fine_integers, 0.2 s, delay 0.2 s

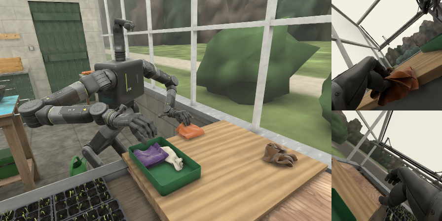R 441 -447 1030, 70 -3 -71, 71 -4 70, 50, tips 15 15 125, 21 79 125, 4 79 126, -12 80 122, -28 81 110. L 383 122 819, 70 -43 -56, -48 29 -83, 0, tips 15 -33 125, 21 -47 125, 4 -47 126, -12 -47 122, -28 -90 109. Base. Camera 782 -996 1379, -41 84 -36, 91 42 -4
44083,-44740,103012,18077,17120,7115,4959,1518,1460,12468,2086,7925,12538,375,7913,12551,-1239,7972,12162,-2758,8143,10956,38258,12196,81871,-11962,21213,-11247,0,1489,-3314,12516,2073,-4741,12453,424,-4707,12574,-1241,-4659,12192,-2799,-9009,10895,0,0,0

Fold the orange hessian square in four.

44071,-44733,103024,18080,17122,7115,4971,1528,1436,12468,2083,7931,12536,379,7919,12547,-1236,7991,12165,-2750,8133,10948,39547,11315,85817,-11855,21835,-10913,0,1589,-4796,12099,2002,-4092,12184,453,-4359,12390,-1242,-4651,12190,-2767,-9024,10900,12,12,-3
